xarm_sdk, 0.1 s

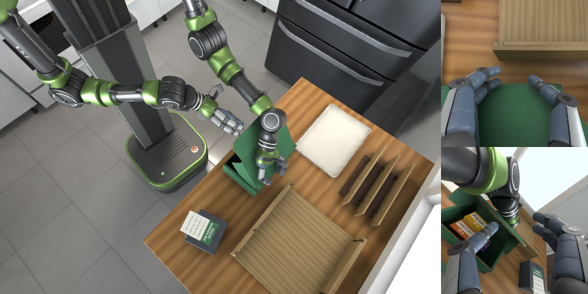R 521 124 274, 90 35 -26, 42 -56 72, 58, tips 0 -37 145, 12 38 147, -12 38 147. L 701 158 91, 52 2 -85, 3 -100 0, 45, tips 0 31 145, 12 -31 146, -12 -31 146. Base. Camera 778 -176 993, -30 26 -92, 65 76 0
right.set_servo_cartesian([521.0, 124.1, 273.6, 109.9, -40.5, 97.9])
right.set_gripper_position(389)
right.move_thumb(0.0, -36.6, 145.4)
right.move_index(11.5, 38.2, 146.9)
right.move_middle(-11.5, 38.3, 146.7)
left.set_servo_cartesian([700.9, 157.6, 90.7, 179.9, -31.4, 1.9])
left.set_gripper_position(301)
left.move_thumb(0.0, 31.0, 145.3)
left.move_index(11.5, -30.9, 146.4)
left.move_middle(-11.5, -30.6, 146.4)
base.move(0.0, 0.0, 0.0)

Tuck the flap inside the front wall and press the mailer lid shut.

right.set_servo_cartesian([531.9, 113.2, 300.0, 109.9, -40.5, 97.9])
right.set_gripper_position(403)
right.move_thumb(0.0, -38.4, 145.5)
right.move_index(11.5, 37.6, 146.8)
right.move_middle(-11.5, 38.5, 146.7)
left.set_servo_cartesian([700.9, 157.7, 90.5, 179.9, -31.8, 2.0])
left.set_gripper_position(300)
left.move_thumb(0.0, 31.2, 145.3)
left.move_index(11.5, -30.5, 146.3)
left.move_middle(-11.5, -30.0, 146.3)
base.move(-0.1, -0.2, 0.0)
